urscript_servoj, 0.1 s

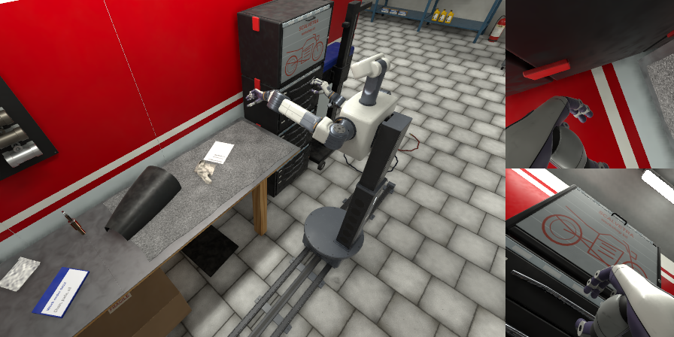R joints -5 28 11 109 -8 10 40, 584 -360 293, 97 11 -22, 22 3 98, 40, tips 15 19 124, 24 74 125, 6 75 125, -10 40 66, -21 39 60. L joints 102 6 -127 66 -146 52 -147, 799 86 291, 62 66 -42, -73 69 0, 75, tips 15 -2 124, 24 -92 125, 6 -91 125, -10 -40 67, -21 -39 60. Torso joints 789. Base. Camera -348 1173 1250, 51 -48 -71, -72 -70 -4
servoj([-0.0915, 0.4919, 0.1883, 1.8993, -0.1455, 0.1794, 0.7068]) # right
rq_move(148) # right
set_thumb([0.015, 0.019, 0.124]) # right
set_index([0.024, 0.074, 0.125]) # right
set_middle([0.006, 0.075, 0.125]) # right
set_ring([-0.010, 0.040, 0.066]) # right
set_little([-0.021, 0.039, 0.060]) # right
servoj([1.7820, 0.1079, -2.2126, 1.1594, -2.5559, 0.9093, -2.5586]) # left
rq_move(57) # left
set_thumb([0.015, -0.002, 0.124]) # left
set_index([0.024, -0.092, 0.125]) # left
set_middle([0.006, -0.091, 0.125]) # left
set_ring([-0.010, -0.040, 0.067]) # left
set_little([-0.021, -0.039, 0.060]) # left
set_torso([0.789])
set_base([0.000, 0.000, 0.0000])

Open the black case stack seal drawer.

servoj([-0.0892, 0.5024, 0.1841, 1.8952, -0.1408, 0.1821, 0.7121]) # right
rq_move(147) # right
set_little([-0.021, 0.040, 0.059]) # right
servoj([1.7813, 0.1095, -2.2115, 1.1590, -2.5584, 0.9080, -2.5550]) # left
rq_move(58) # left
set_middle([0.006, -0.092, 0.125]) # left
